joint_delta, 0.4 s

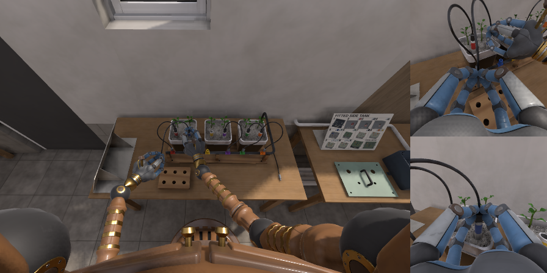R joints -10 2 -27 68 43 28 94, 701 104 252, 95 32 4, 26 -68 -68, 12, tips 0 -11 178, 13 3 179, 5 21 176, -16 -5 174. L joints -17 -30 25 107 80 -36 57, 530 256 237, 82 -43 -37, -10 -75 65, 6, tips 0 11 177, 12 -2 178, 4 -15 175, -13 3 175. Torso joints 617. Base. Head 0 57. Camera 101 2 1116, 54 0 -84, 0 -100 0

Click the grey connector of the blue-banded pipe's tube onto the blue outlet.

R509457510556492473485532t500479501i518497500m495511504r483506505 L501498499502501501500494t500476482i463502471m497531477r530496477 B500500500
